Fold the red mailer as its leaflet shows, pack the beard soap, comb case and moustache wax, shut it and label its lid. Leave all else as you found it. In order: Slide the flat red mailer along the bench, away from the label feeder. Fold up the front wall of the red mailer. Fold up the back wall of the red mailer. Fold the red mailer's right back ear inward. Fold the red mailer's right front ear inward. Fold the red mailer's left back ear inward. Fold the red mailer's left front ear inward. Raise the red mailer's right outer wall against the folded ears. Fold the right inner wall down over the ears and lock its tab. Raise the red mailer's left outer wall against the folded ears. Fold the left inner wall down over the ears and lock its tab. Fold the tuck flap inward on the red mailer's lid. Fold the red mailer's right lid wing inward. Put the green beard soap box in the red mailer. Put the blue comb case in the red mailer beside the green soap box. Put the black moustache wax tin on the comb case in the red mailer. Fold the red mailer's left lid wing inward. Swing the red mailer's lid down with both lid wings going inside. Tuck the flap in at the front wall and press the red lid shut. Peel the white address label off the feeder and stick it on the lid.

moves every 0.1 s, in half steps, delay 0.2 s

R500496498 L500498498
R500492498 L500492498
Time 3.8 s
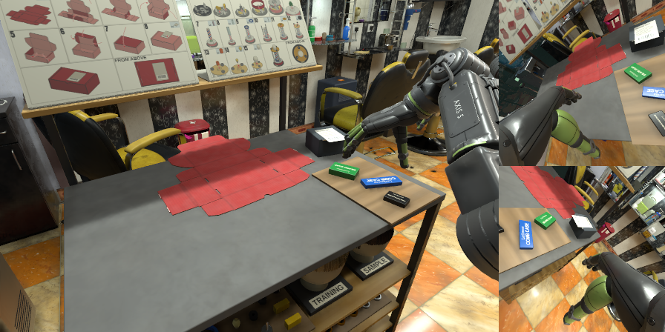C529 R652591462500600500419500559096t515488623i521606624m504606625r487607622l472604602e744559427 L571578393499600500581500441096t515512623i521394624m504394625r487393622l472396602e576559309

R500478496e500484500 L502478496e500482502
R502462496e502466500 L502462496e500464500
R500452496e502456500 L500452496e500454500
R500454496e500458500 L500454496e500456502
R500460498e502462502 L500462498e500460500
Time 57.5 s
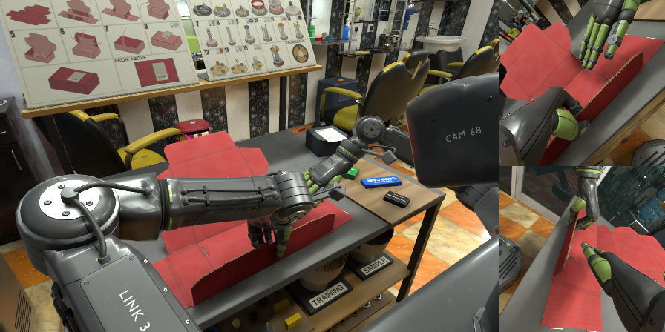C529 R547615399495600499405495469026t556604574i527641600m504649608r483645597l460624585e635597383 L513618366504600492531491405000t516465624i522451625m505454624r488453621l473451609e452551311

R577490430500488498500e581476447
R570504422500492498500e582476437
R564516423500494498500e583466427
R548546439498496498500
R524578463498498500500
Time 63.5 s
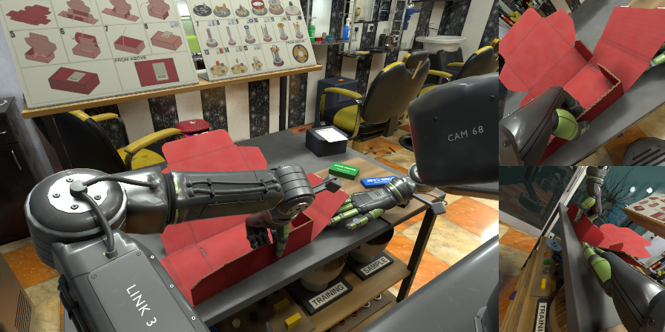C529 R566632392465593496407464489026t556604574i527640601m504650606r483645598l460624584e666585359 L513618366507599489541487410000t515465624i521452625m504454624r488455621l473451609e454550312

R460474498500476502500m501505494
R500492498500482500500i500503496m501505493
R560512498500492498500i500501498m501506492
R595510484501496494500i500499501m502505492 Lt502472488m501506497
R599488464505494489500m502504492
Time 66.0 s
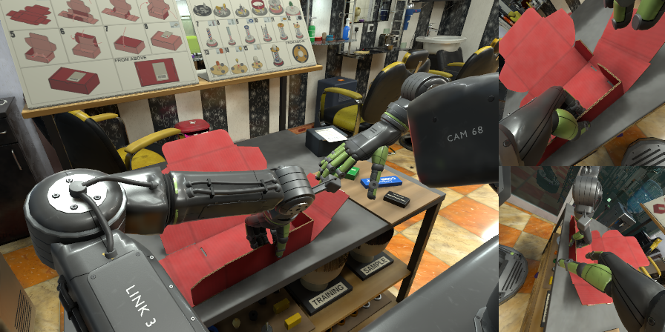C529 R561587381500600500401500487064t570543614i522619618m504625621r485628612l464618592e643584381 L513618366507599489541486410000t515466624i522452625m503454624r488455621l473451609e454550312

Rt485484497r501490504l503494505
Rt491498499i500496501m500495500r500493502l501496503 Lt501475491i498514493r500499500
R492498497500506500500t494511499i500488501m500488500r500486501l501490506 L501502494507504505500t500488496i499507497m501503498
R483498494500514500500t496514500i500488501m500487500l501491505 L503498490517506510500t500501500i501500500m500499500
R477498492500518502500t498512500i500490500m500488500r500489500l501491504 L505494485524506514500t500502500i501497500m500497500r500498500l500497500
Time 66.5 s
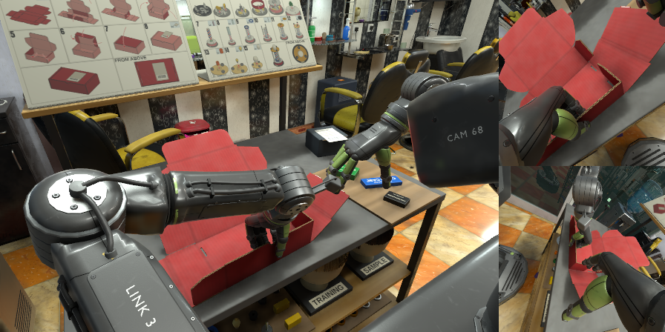C529 R561587381500600500401500488096t518491624i521603625m504605625r488606622l472604603e643584381 L513618366507599489541487410000t515466624i520452625m503454624r488455621l473451609e454550312

R477496492500518502500t500512500i500490499m500488500r500489500l501491503 L505492485526508515500t500504500i501493501m499495500r500496500l500495500
R479496492500518500500t500513500i500489500m500488500r500489500l500489503 L507490485526508515500t499509500i500487500m498482503r500484501l499483501
R479498492502518500500t500513500i500489500m500488500r500489500l500488501 L507490485524508516500t499509500i500484501m500486501l499486500
R479498492502518500500t500510500i500488500m500488500r500488500 L507492485524508516500t500503500i499490500m501489501r499490501l500492500
R477498494500518502500t500509500i500488500m500488500r500488500 L507492485522508516500t500496500m501496500r500496500l501495499e525482509
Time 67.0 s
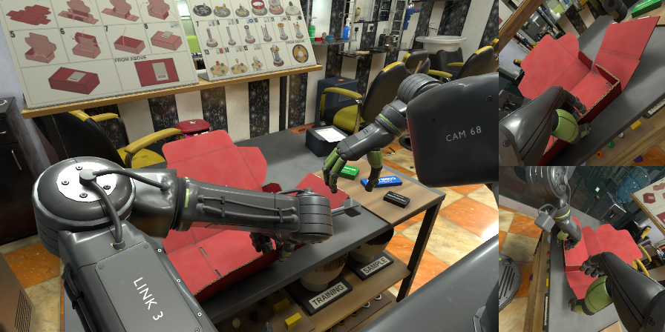C529 R556587380499600500400499503060t515511625i521586625m504586625r488588622l473586610e640583382 L514617364495599509535510407009t515471624i522445625m502448624r488450621l472445609e456547312

R477498492500518502500t500508500i500488500m500488500r500488500l499494499 L508464479517506512500m501498500r500496500e521466494
R479498492500518500500t500503499i500498500m500499500r500493500l499493500 L507428471511504507500m501499500r500496500l500497500e507452469
R479496492502518500500t500499500i500498500m500499500r500498500l500496500 L480420466502510502500e461462434
R477498490502518500500t500504499i500497499m500498499r500497500l500495500 L440438468498518498500e411492397
R475498491500518502500t501515497i500489498m500493499 L409460473495522494500e384526369
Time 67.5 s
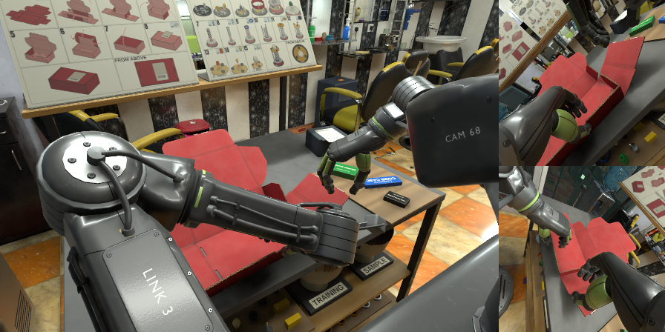C529 R550587378498600500402498522031t515525624i521571625m504571625r488570622l472573610e636582385 L516606359484595526526530408020t515471624i521436625m503436625r488436622l473433609e461539311

R475498493500518502500t500501500i500499500m500499500 L395478479493524495500e389552357
R479500494502518500500t501508498i500496499m500498499 L394486483491526495500e408568353
R481500492502518500500t499494502i500503501m500501501 L396486483491526495500e433572356
R479500492500518500500 L396486483493524495500e456570370
R477500490500518502500 L394486483493526495500
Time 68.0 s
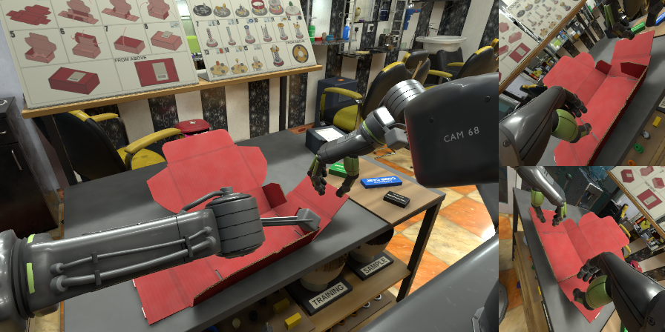C529 R543587376498600502408497538020t516532623i521565624m504567624r488568622l472570610e630579387 L491598353494597523507523403020t515471624i521436625m504436625r487435622l472433609e435547276

R475502489502518504500 L394492491494528499500
R474504487504518504500t500499500 L398498501496532502500
R472506483506516503500 L407506512497534506500
R470506479506516503500e459482510 L422514522499536510500
R469510473509514505500 L431520529501536512500
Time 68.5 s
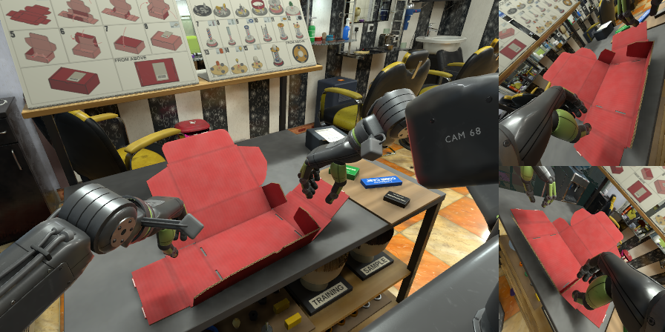C529 R536588374495600504416494553026t515527625i521567625m504568625r488568622l472570610e621576390 L462597350501598518482518403020t515471624i521436625m504436625r487435622l472433609e429564249

R467514469511512507500 L435522531501536514500
R466516465511508509500 L437522531501536514500
R468516463513506509500 L439522532501536514500
R468518463513506509500e444482500 L439522532501536514500e499500548
R468518463513506509500e443468496 L437522533503536514500
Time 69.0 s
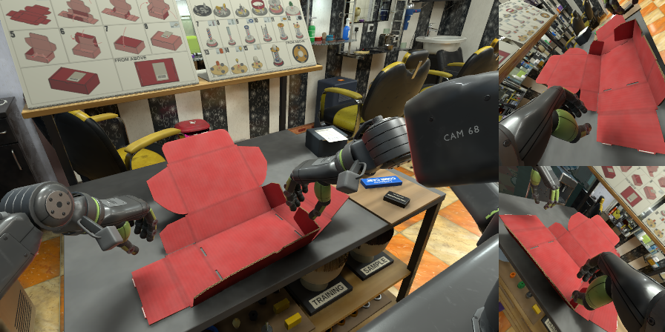C529 R527592366490599513423484561026t515527624i521567625m504568625r488568622l472570610e608573392 L442603357497598517449514415020t515471624i521436625m504436625r487435622l472433609e427567254

R468518463513506509500e441460492 L437520533503534514500
R468518463513504509500e438460488 L437522533501534514500
R470518463513504509500e436456482 L435522533501534514500
R470518463513506509500e429454477 L437522533501534514500
R479512474509504505500e448470481 L458514520501524510500
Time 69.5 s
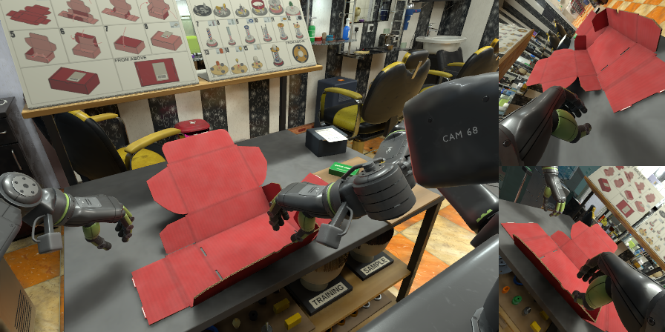C529 R518597357484595525427471562026t515527624i521567625m504568625r488568622l472570610e591565390 L426610365493598520425508434020t515471624i521436625m504436625r487435622l472433609e428569271

L485504508
L498496500500502502500
hold
R502498498
hold
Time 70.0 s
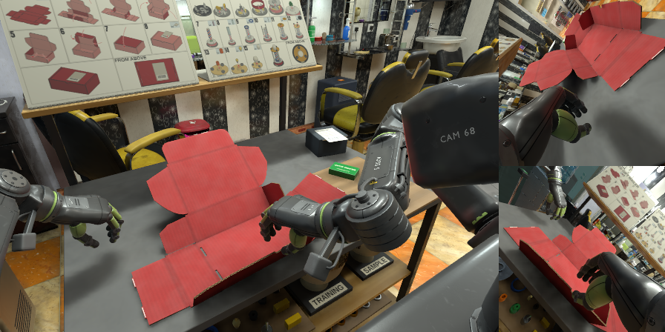C529 R513600352481593531430464562026t515527624i521567625m504568625r488568622l472570610e581558386 L416613370491597521414503448020t515471624i521436625m504436625r487435622l472433609e430571284

hold
R504498500 L504498500
R506500501
L504496500
L504496500
